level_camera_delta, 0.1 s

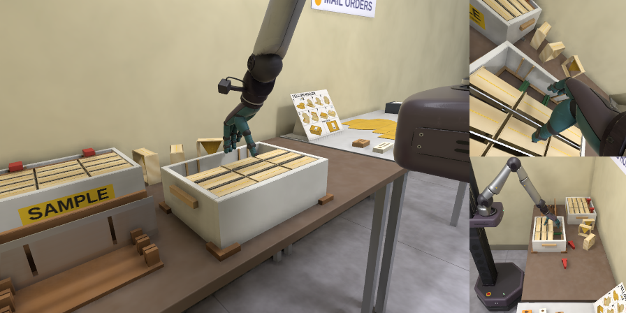R 3 210 704, 7 99 -9, -61 11 78, 96, tips 15 -12 123, 21 102 126, 4 106 125, -12 106 121, -28 104 102. Base. Camera 1145, -1 31 95, 100 5 0

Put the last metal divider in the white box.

R506496470501499501478t500517502i500490500m500487501r500487500l501491505 B500500500
